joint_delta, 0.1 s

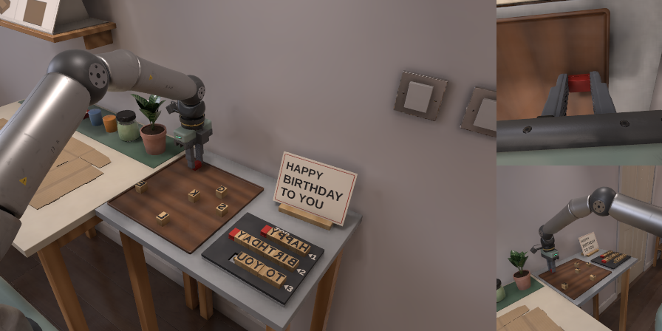R joints -24 62 -17 59 17 61 97, 695 182 28, 0 0 -100, 100 0 0, 25. Torso joints 496. Base. Camera 15 -483 645, 68 48 -56, 58 -81 2

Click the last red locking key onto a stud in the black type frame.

R499489498504498507500475 B500500500
